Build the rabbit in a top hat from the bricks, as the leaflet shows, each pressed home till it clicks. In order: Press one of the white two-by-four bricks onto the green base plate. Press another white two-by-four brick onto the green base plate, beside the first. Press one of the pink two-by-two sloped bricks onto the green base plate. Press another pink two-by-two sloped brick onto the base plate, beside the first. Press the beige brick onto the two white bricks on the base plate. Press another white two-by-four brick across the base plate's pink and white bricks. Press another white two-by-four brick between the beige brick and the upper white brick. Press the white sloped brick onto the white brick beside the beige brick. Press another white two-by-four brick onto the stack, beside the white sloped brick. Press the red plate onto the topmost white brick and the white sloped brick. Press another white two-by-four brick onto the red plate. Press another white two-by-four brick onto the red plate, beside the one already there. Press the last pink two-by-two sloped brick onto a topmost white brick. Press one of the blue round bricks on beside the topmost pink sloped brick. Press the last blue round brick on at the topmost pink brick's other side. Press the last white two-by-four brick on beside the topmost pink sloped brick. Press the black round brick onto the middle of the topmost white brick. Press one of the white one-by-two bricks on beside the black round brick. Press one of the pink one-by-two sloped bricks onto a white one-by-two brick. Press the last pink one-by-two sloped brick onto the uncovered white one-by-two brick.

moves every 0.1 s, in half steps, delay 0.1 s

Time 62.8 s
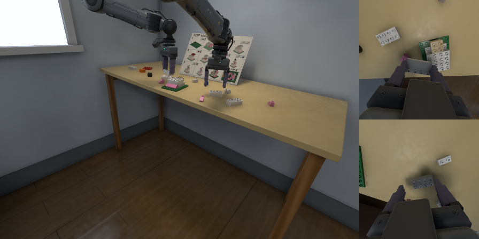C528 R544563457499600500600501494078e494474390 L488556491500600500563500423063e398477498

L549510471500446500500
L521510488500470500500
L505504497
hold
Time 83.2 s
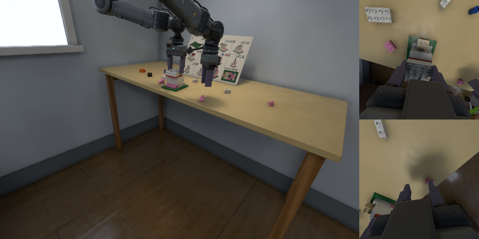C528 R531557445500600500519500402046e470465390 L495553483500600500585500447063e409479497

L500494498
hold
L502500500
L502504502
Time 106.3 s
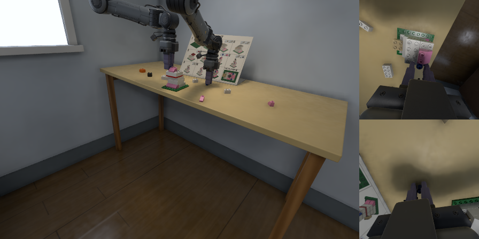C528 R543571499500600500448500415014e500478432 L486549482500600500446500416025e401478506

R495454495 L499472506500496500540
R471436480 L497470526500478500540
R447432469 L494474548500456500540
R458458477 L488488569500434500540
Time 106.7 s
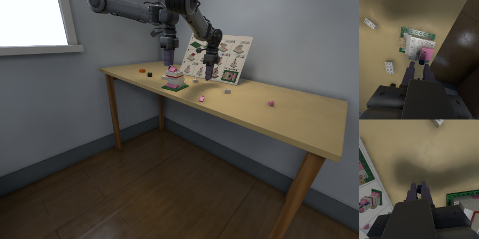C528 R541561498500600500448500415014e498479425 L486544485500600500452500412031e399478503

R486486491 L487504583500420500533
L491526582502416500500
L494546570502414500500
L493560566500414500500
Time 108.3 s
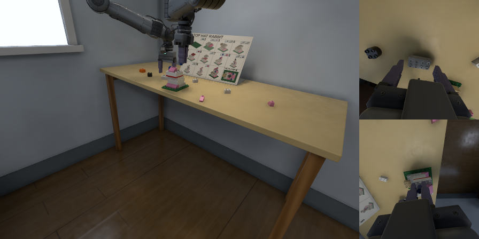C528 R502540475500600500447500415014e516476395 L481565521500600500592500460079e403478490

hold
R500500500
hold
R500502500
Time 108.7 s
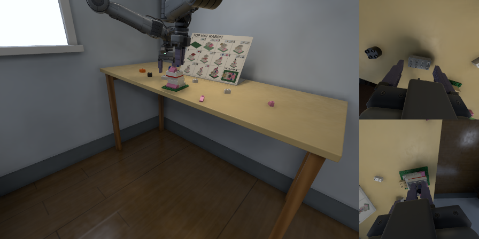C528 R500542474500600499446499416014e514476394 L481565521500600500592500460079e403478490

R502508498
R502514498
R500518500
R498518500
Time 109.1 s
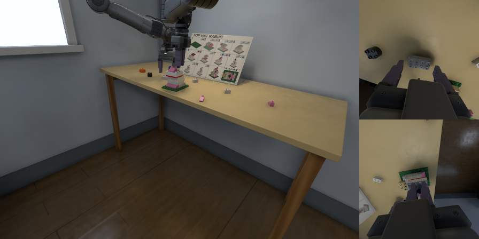C528 R500544473499600499446499416014e511476393 L481565521500600500592500460079e403478490

R498514500
R502512498
R500510500
R498506502
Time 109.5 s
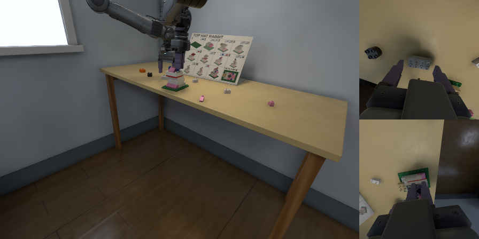C528 R500547473500600499446499416014e505476392 L481565521500600500592500460079e403478490

R500506502
R502508500
R500510498
R500510498
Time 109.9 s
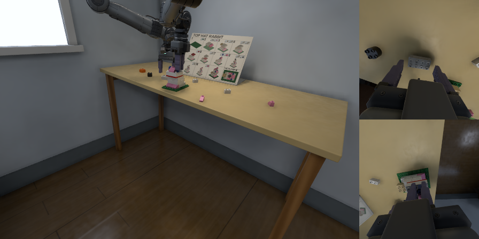C528 R500548473499600499446499416014e502475392 L481565521500600500592500460079e403478490

hold
hold
R500508498
hold
L500502500
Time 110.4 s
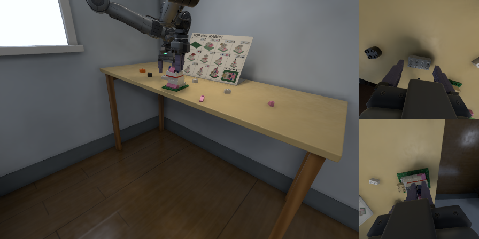C528 R500549473499600500446500416014e501475392 L481565521500600500592500460079e403478490

R500504498 L500516500
R500502500 L500530498
L500528498
R500502500500500500510 L500520500500500500460
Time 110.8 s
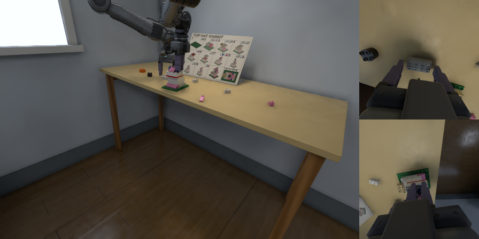C528 R500549473500600500447499415014e501475392 L481569521499600500592501460079e404478490

L500510500500500500460
L500502500500500500460
hold
hold
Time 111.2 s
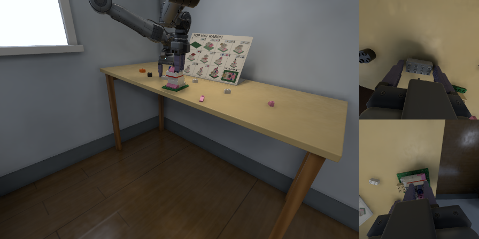C528 R499549473499600500447499415024e501475392 L481571521499600500592501460079e406478490

hold
L500500500500500500460
L500500500500500500490
R500496500 L500498500500500500490
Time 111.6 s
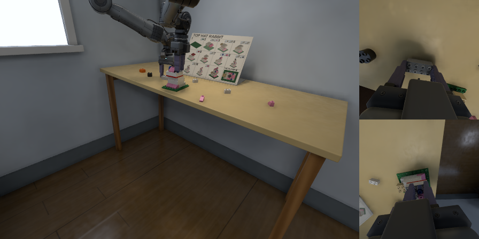C528 R500549473499600500447499416024e501475392 L481571521499600500592501460063e406478490

R502482500 L500480498500500498490
R510470500500496500522 L502462498
R533470497500476500500 L500472498
R560478496500452500500 L501484496
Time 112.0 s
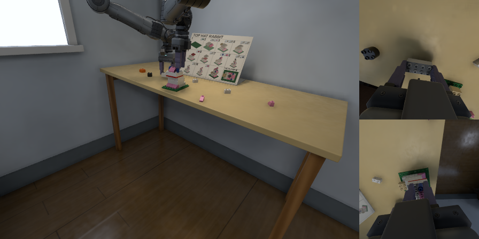C528 R501544473500600500450500413024e507476392 L481566521501600500592500460063e403478489

R580498496500428500500 L508456481500502502500
R595518495500412500500 L516418462500506502500
R598534491500408500500 L521404447500508500500
R598540491500406500500 L528410434498508500500
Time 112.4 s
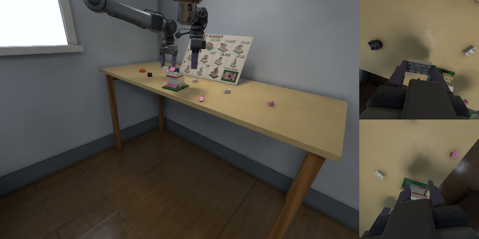C528 R520545472500600500505500400046e503474388 L484553515500600500590500457063e400478492

R598542491500406500500 L535432419498508500500
R598542491500406500500 L539456410500510500500
R597542493500406500500 L540480404500510502500
R595542495502406500500 L537498408498510502500
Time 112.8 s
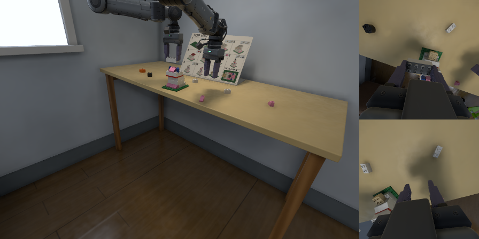C528 R542555470500600499570500429046e494475396 L491540496500600501587500451063e401478502

R589538494502406500500 L529510428498508500500
R575532493500410500500 L517516457500506498500
R556524497500424498500 L508510481
R535514499500440500500
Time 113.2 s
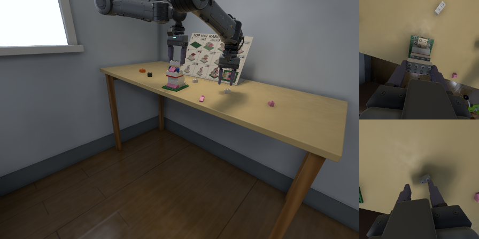C528 R560563468500600499600500491046e504478403 L496542483500600500584500446063e409479503

R516506499500466500500
R504502501
hold
hold
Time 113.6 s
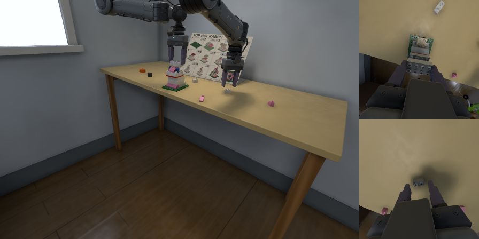C528 R563565468500600500599500513046e511479404 L496542483500600500584500447063e409479502

L500510502
R500500500 L500518502
L498520498
L498518498
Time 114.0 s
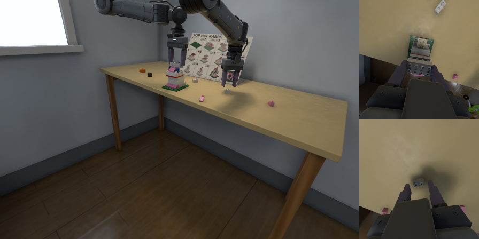C528 R563564468500600500599500512046e511479404 L496545483500600500584500446063e409479501

L500512498
L500506500
L500502500
hold
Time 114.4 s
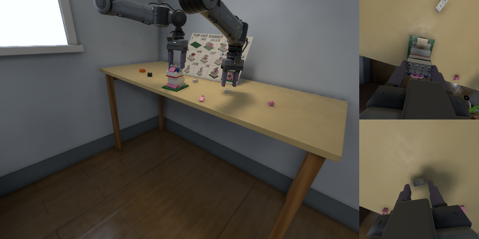C528 R563564468500600500599500512046e511479403 L496547483500600500584500446063e409479500

hold
L502502500
L502506500
L500510500
L498514500
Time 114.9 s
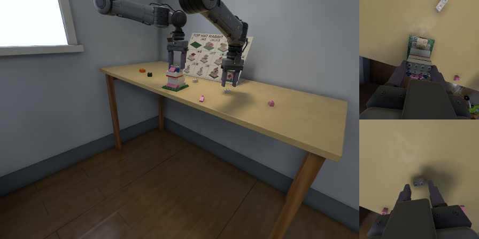C528 R563564468500600500599500512046e511479404 L496548483500600500584500446063e409479500

L498520500
L498526500
L498522500
L498522500
hold
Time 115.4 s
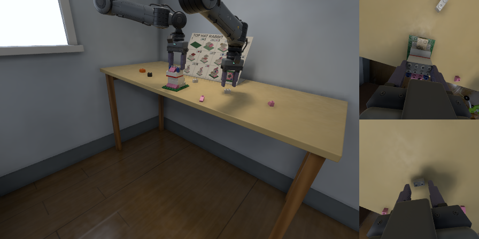C528 R563565468500600500599500512046e511478403 L496549483500600500584500446063e410479499

hold
L498512500
L498504500500500500510
L498502500
hold
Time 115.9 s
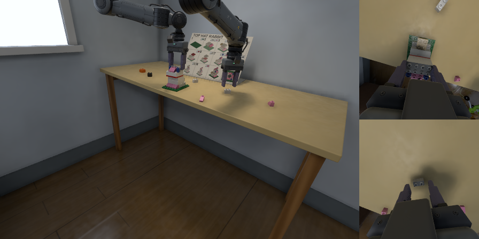C528 R564565468500600500599500512046e511479403 L496549483500600500584500446063e409480499

hold
L500500500
hold
L500496502
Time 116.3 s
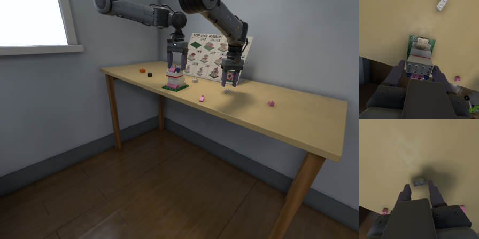C528 R563564468500600500599500512046e511479403 L496549483500600500584500446073e409479499

L497478504
L490460510500500500474
L470462539500506500500
L446474566500514500500
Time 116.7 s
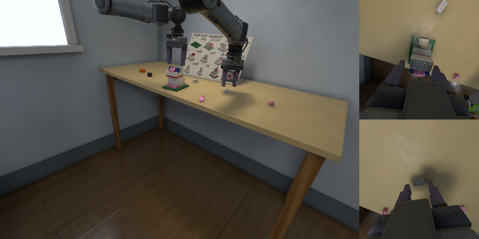C528 R564564468500600500599500512046e511479404 L495543485500600500584500446073e408479502

L425496585500522502500
L420516592500526502500
L422534592500528500500
L424548593500528498500
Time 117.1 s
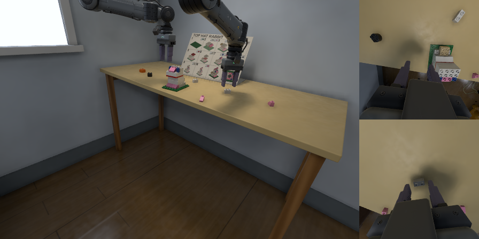C528 R563564468500600500599500512046e511479404 L479543504500600499573500432047e392476499

L422554590502526500500
L422558590502526500500e493490454
L427558587500528500500
L433554578500528500500
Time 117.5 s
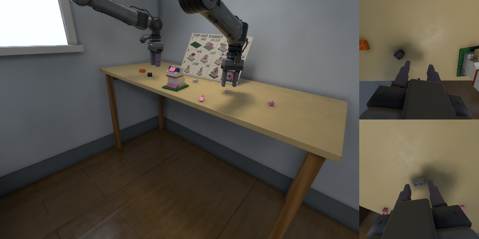C528 R563564468500600500599500512046e511479404 L461555525500600499557500418047e386472485

L452544555502522500500
L471534533502516500500
L487520516500508500500
hold
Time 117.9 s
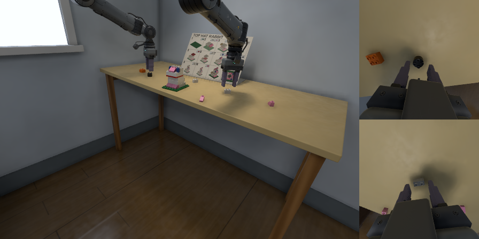C528 R563564468500600500599500512046e511479403 L452564535500600500544500410047e388473484

hold
hold
L500518500
L500534498
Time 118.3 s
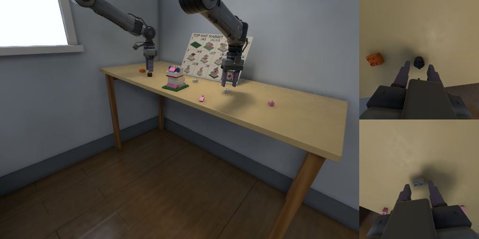C528 R563564468500600500599500512046e511479403 L452565536500600500544500410047e388473484

L502530498
L502518500500500500460
L500510500500500500460
L500504500500500500460
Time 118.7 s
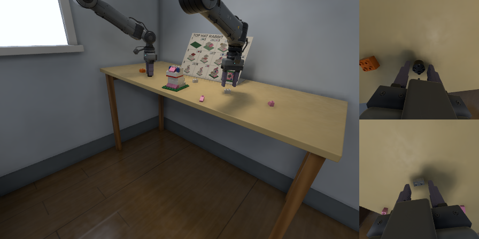C528 R563564468500600500599500512046e511479403 L452571536500600500544500410047e389474487

hold
L500500500500500500460
L500500498500500500469
L500496498
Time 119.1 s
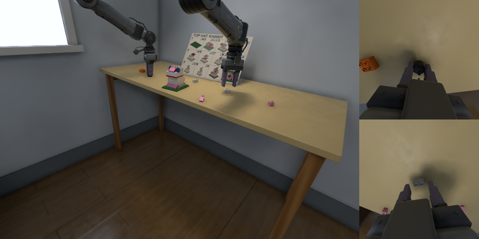C528 R563564468500600500599500512046e511479403 L452571535500600500544500410031e389474487

L500476498
L506452493500502500500
L527436469500506500500
L548430445500512500500
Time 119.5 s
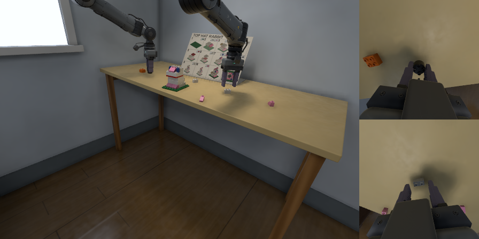C528 R563564468500600500599500512046e511479404 L454564534500600500543500410031e388473485

L564434425500520500500
L572440417500524500500
L577442414500524500500
L579444412498524500500
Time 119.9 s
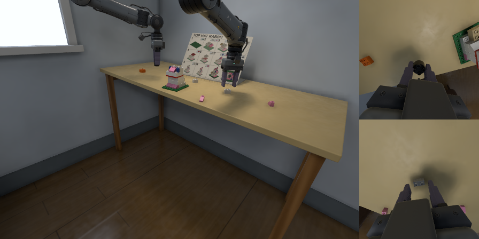C528 R563565468500600500599500512046e511479404 L468549517500600500528500404031e384472489

L580454408498524500500
L583466405498524500500
L580482406500524500500
L575496411500524500500
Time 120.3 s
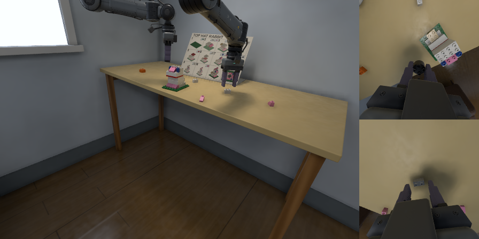C528 R563564468500600500599500512046e511479403 L485540496500600500510500401031e393476500

L556506436498520500500
L535512458498516500500
L516510481
hold
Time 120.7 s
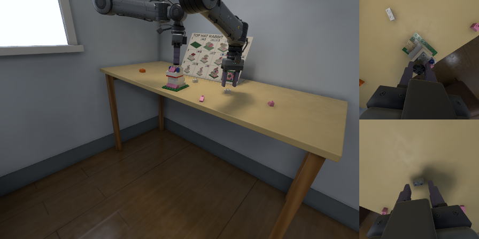C528 R563564468500600500599500512046e511479403 L496541483500600500496500400031e407479501

hold
hold
L500504500
L500508500
